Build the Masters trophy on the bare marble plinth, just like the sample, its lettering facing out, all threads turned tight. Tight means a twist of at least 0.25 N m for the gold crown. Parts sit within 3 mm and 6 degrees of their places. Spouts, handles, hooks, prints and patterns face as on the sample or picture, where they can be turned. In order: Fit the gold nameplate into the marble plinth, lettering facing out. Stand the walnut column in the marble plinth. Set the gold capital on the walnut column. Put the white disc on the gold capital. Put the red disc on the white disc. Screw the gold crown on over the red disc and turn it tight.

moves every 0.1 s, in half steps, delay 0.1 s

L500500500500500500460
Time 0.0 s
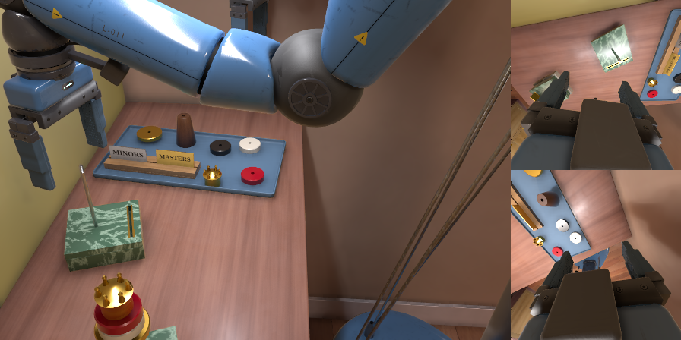C535 R498588487500600500537500593094e570555462 L441588378500600500537500593094e517549361

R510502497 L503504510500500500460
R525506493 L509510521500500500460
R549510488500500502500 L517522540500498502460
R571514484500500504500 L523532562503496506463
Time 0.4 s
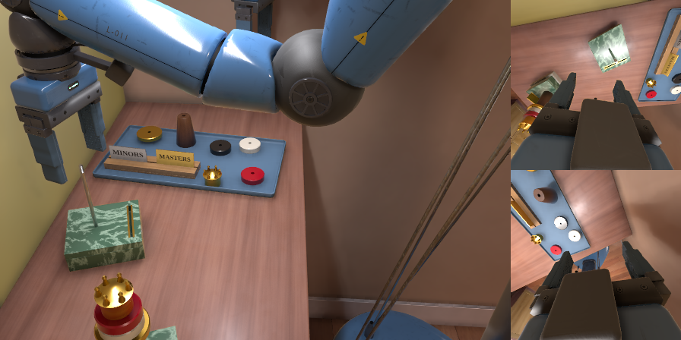C535 R502589486500600500537500593094e572556461 L442590381500600500537500593064e517549362

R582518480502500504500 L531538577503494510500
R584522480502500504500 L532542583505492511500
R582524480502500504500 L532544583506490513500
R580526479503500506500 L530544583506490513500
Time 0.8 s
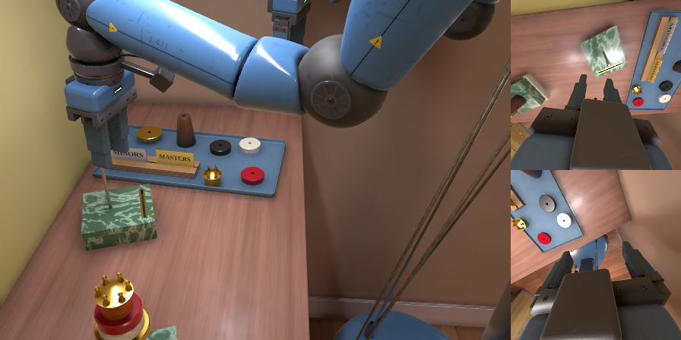C535 R520594482496600502537500593094e590560455 L448599399492600502532500595034e524552366

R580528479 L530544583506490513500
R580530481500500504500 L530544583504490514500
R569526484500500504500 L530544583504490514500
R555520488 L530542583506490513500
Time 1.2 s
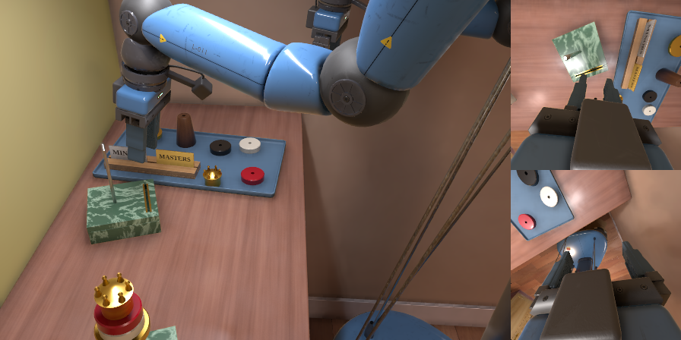C535 R538600478493600503537500593094e611560447 L455609417482598504524501597034e531554370

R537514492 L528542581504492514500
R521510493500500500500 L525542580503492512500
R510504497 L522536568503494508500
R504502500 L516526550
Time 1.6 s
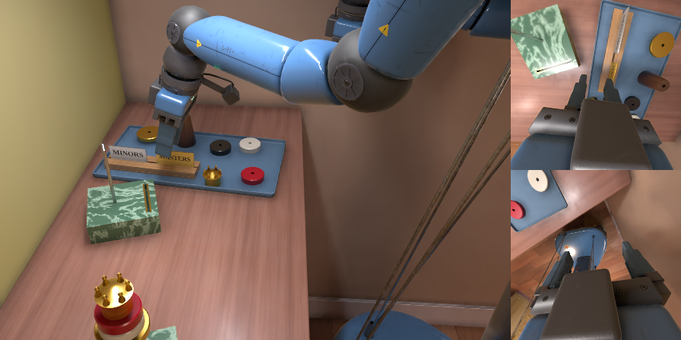C535 R545603476492600503537500593094e621558442 L461619435472596505517500598034e534553376

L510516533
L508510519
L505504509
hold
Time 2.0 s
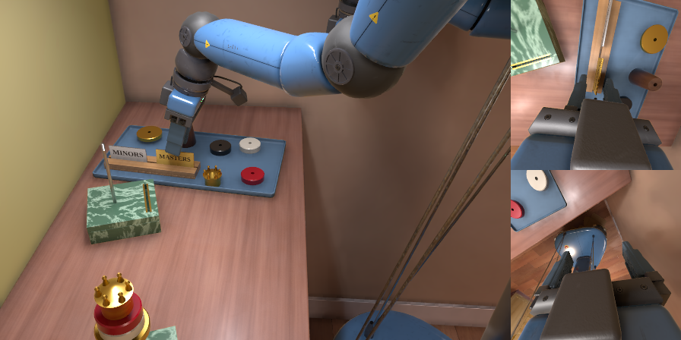C535 R545603476492600503537500593094e622558442 L463622442472596505517500599034e533551381

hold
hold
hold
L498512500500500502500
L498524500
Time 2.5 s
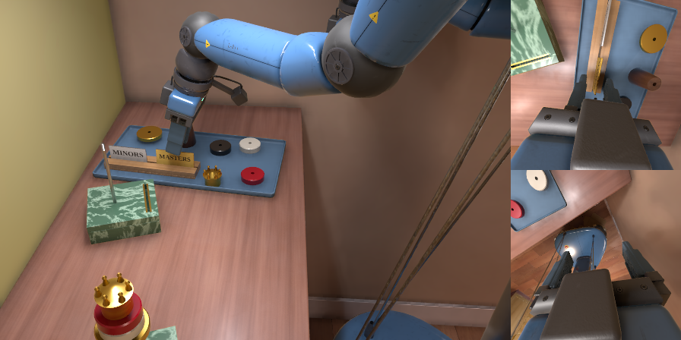C535 R545603476492600503537500593094e622558442 L463623442471596505517500599034e533551381

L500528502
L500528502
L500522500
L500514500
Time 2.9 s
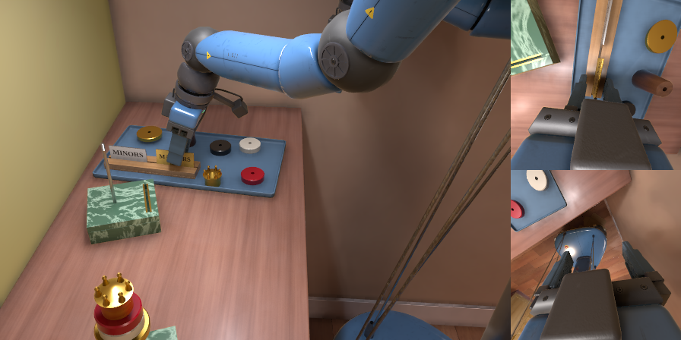C535 R545603476492600503537500593094e622558442 L463629442471596505517500599034e532550383

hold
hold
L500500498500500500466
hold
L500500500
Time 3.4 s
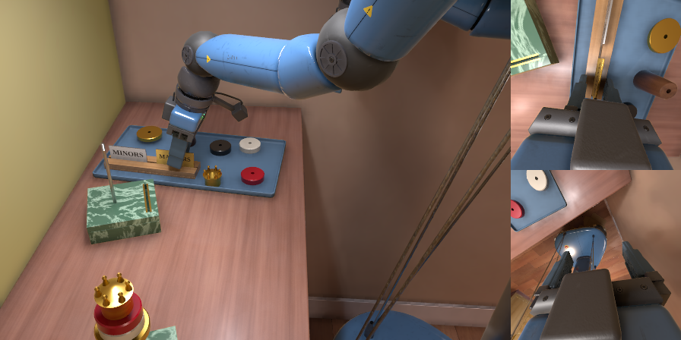C535 R545603476492600503537500593094e622558442 L463630442471596505517500599034e531550383

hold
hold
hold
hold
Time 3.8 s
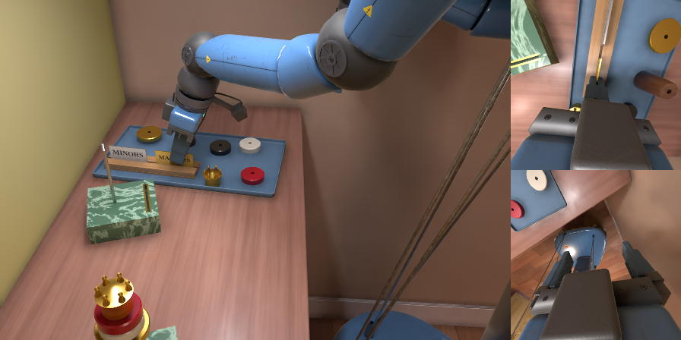C535 R545603476492600503537500593094e622558442 L463631442471596505517500599002e531550383

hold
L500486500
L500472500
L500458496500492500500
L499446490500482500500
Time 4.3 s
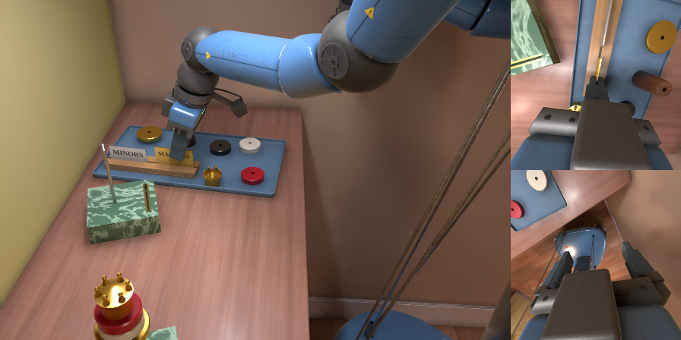C535 R545603476492600503537500593094e622558442 L463628442471596505517500599002e532550383

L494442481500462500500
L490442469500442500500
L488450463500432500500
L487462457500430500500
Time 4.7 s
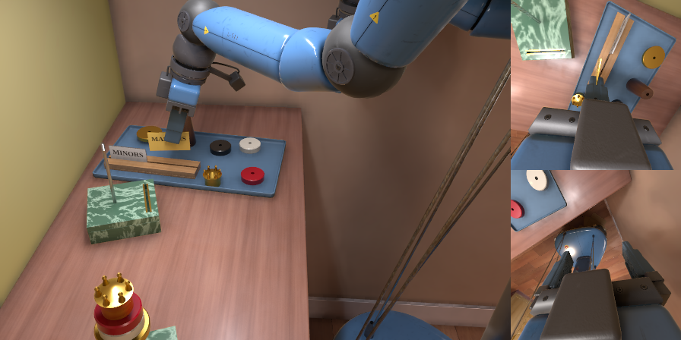C535 R545603476492600503537500593094e622558442 L462615438471596497489500599002e533551381

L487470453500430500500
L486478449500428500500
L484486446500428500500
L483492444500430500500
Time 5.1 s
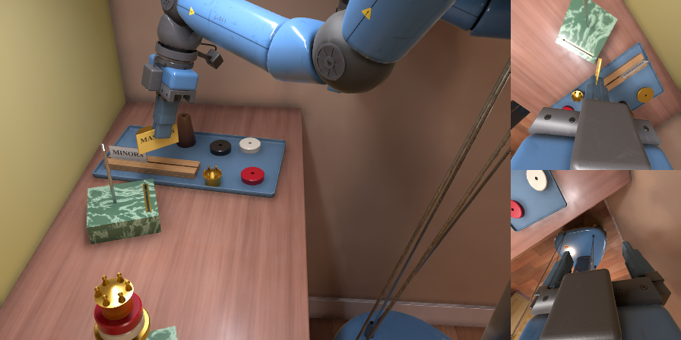C535 R545603476492600503537500593094e622558442 L459608428477596482438499579002e530550382

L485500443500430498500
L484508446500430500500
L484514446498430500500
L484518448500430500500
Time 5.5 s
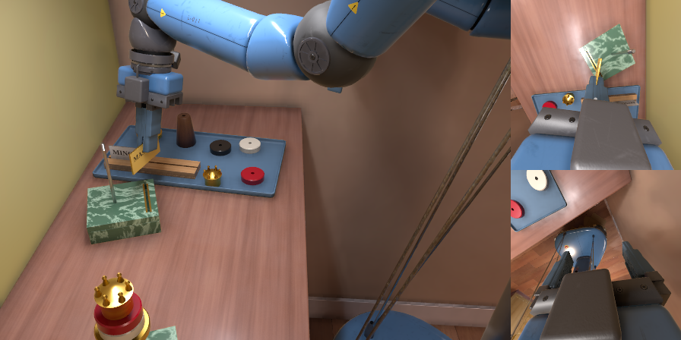C535 R545603476492600503537500593094e622558442 L455608415489596473406499535002e524547381

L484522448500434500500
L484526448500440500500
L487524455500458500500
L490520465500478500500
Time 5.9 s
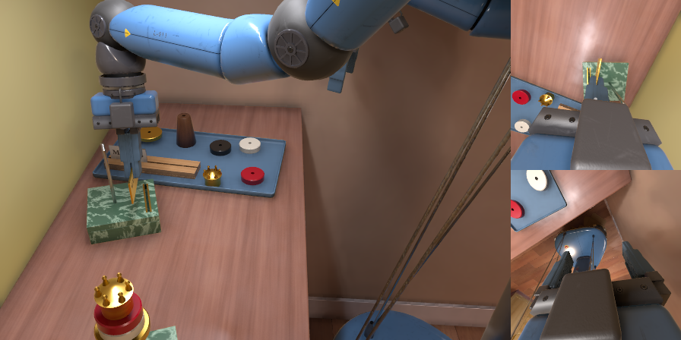C535 R545603476492600503537500593094e622558442 L451613403505596471401500485002e516544379

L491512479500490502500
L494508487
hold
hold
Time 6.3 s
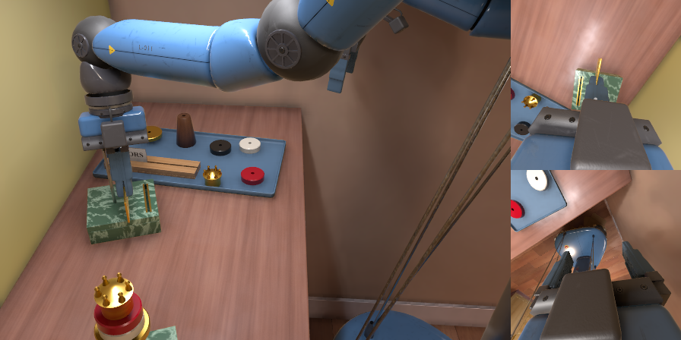C535 R545603476492600503537500593094e622558442 L449617397507596472404500474002e514543376

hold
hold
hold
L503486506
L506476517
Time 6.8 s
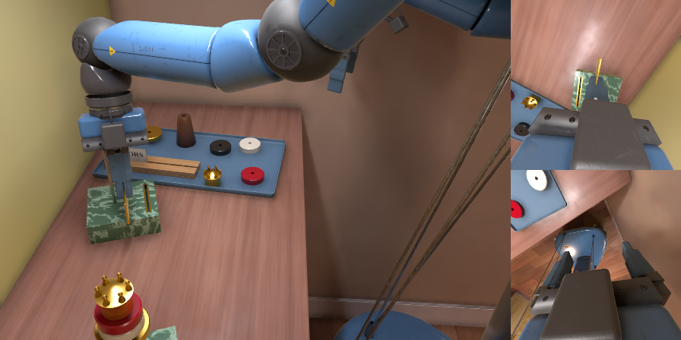C535 R545603476492600503537500593094e622558442 L450617397507596472403499474002e514544376

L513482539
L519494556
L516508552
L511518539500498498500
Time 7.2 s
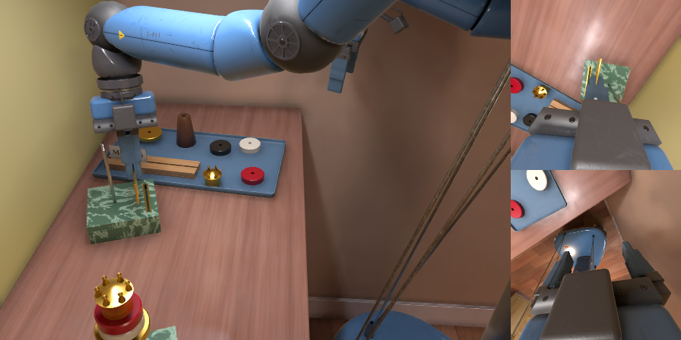C535 R545603476492600503537500593094e622558442 L453614407507596472403499474002e515543380

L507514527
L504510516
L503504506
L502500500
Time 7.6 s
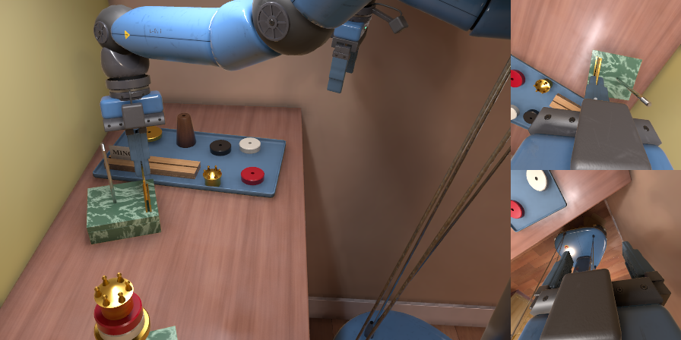C535 R545603476492600503537500593094e622558442 L454617412508596472404500473002e512539385

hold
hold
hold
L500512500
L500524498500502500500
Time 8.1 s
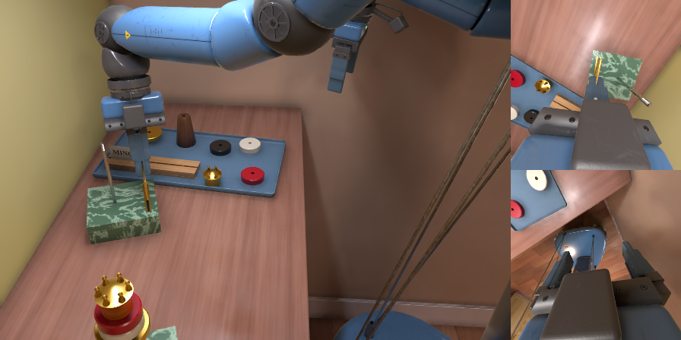C535 R545603476492600503537500593094e622558442 L454617412508596472404500473002e513539384

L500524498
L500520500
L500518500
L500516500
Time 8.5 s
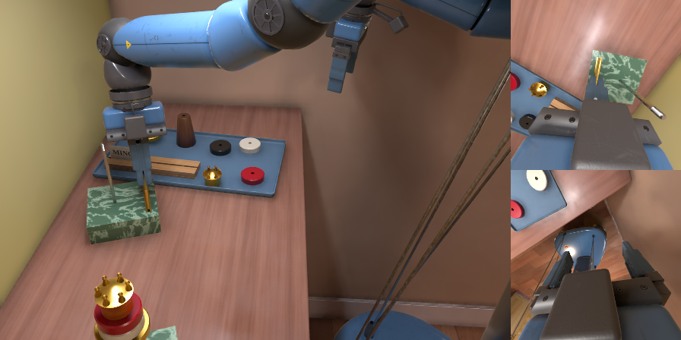C535 R545603476492600503537500593094e622558442 L454622412508596472403500474002e511537386

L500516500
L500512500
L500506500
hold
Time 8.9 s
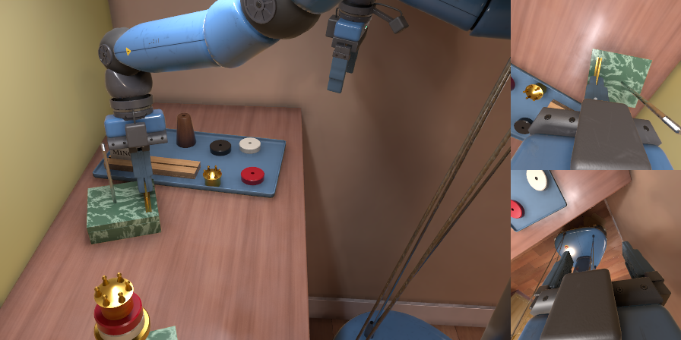C535 R545603476492600503537500593094e622558442 L454626412508596472403500474002e509535387

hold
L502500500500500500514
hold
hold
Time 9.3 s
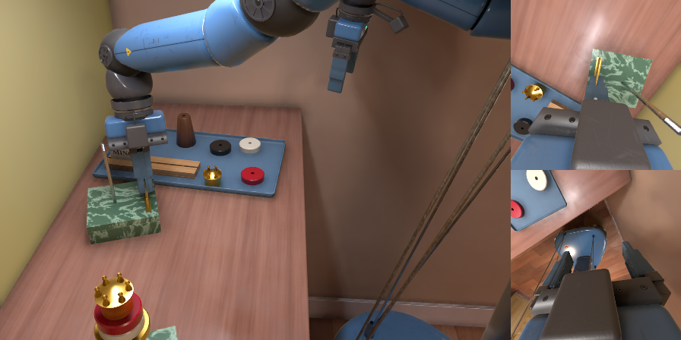C535 R545603476492600503537500593094e622558442 L454626412508596472403500474002e509535387

hold
L500500500
hold
L498496500
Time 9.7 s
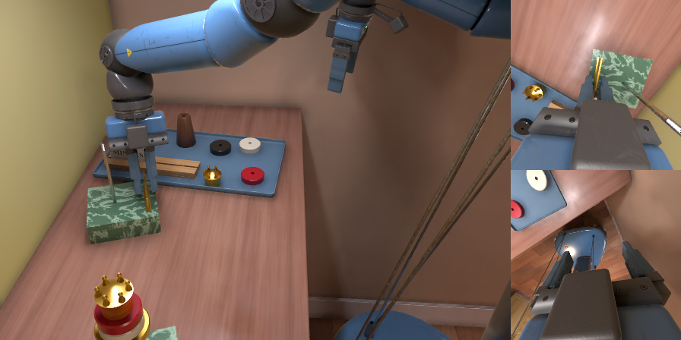C535 R545603476492600503537500593094e622558442 L454626412508596472403500474016e509535387

L498482500500502500500
L500464504500510500500
L503444512498530500500
L502428520498550500532
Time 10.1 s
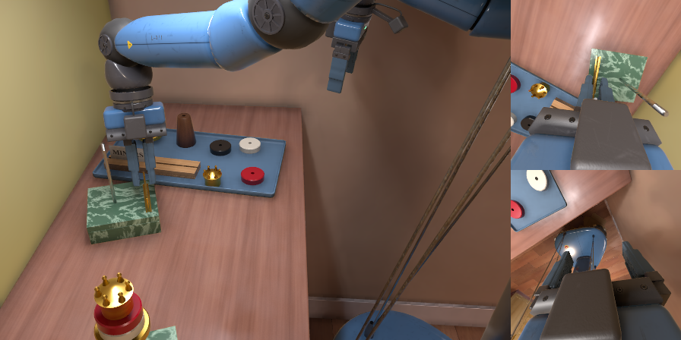C535 R545603476492600503537500593094e622558442 L454620412506596471402500481016e511538386

L503432528498566500500
L502444536496574500500
L503456544496576500500
L504464550496576500500
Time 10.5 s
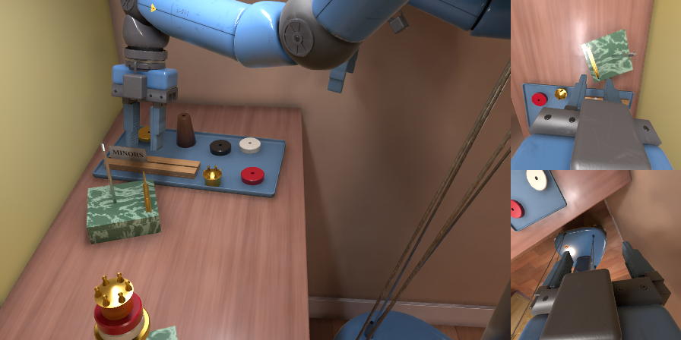C535 R545603476492600503537500593094e622558442 L454606419490595471405500531041e520544385

L504470552496576502500
L506476556496576502500
L509484559498574502500
L511492559498574502500
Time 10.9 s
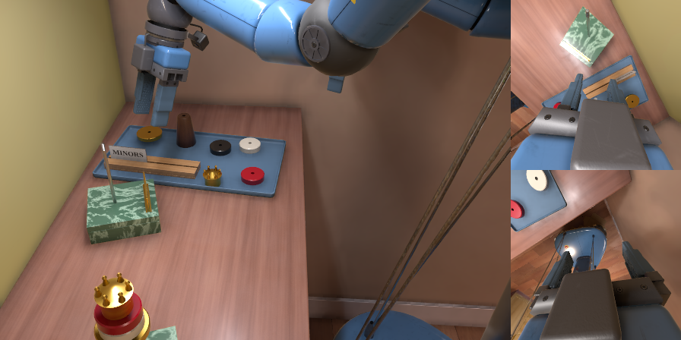C535 R545603476492600503537500593094e622558442 L455600432473594479438500579048e526546386

L511500559498576502500
L511508561500576502500
L513516559500576502500
L513520557500576502500
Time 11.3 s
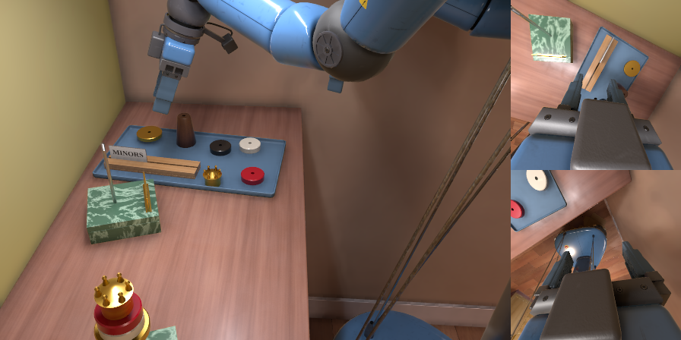C535 R545603476492600503537500593094e622558442 L458601445464593497492500600048e531548386

L512524555500576504500
L512528553500574504500
L513534557502572502500
L513538559502566502500
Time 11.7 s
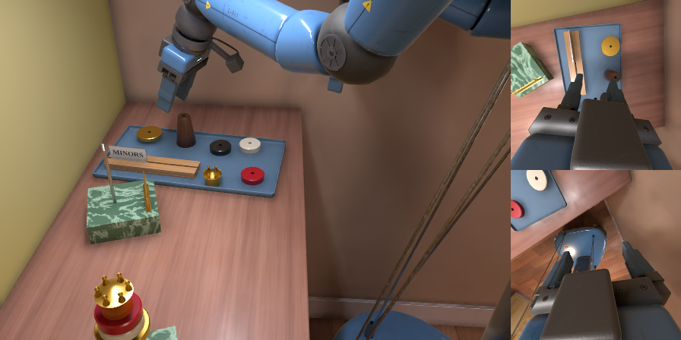C535 R545603476492600503537500593094e622558442 L461607458467593518548501588048e532549386

L512536549502548502500
L510530537502526500500
L507520527500510500500
L504512516500504500500
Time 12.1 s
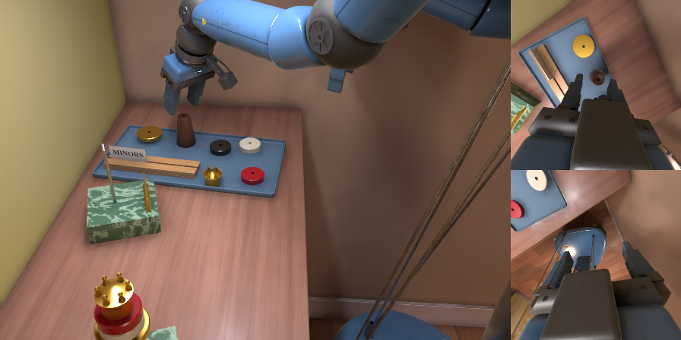C535 R545603476492600503537500593094e622558442 L463615468473592528572500569048e529546390

L501506506
hold
L500498500
hold
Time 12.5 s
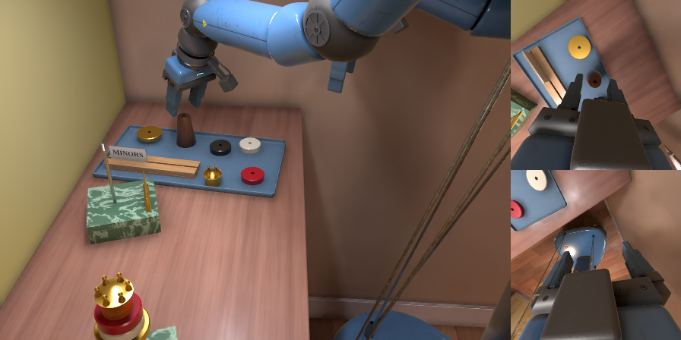C535 R545603476492600503537500593094e622558442 L463616469473592529573500568048e528544392

hold
L500516500
L500530500
L500536498
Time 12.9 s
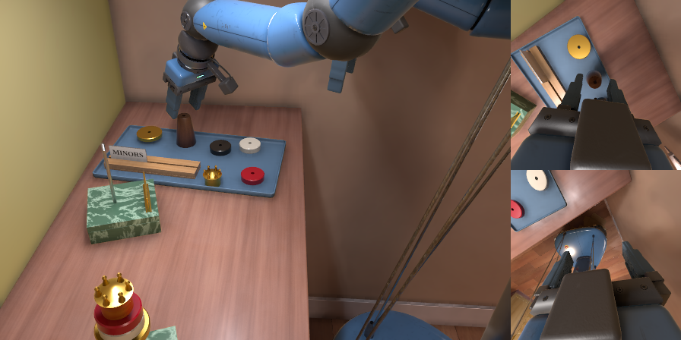C535 R545603476492600503537500593094e622558442 L463618469473592528573500568048e528544392

L500538498
L500530500
L500518500
L502508500
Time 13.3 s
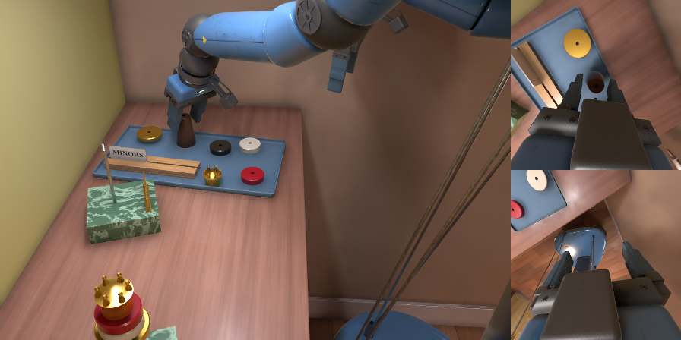C535 R545603476492600503537500593094e622558442 L463625469473592529573500568048e526541395

hold
L500500500
L500500500500500500471
hold
hold
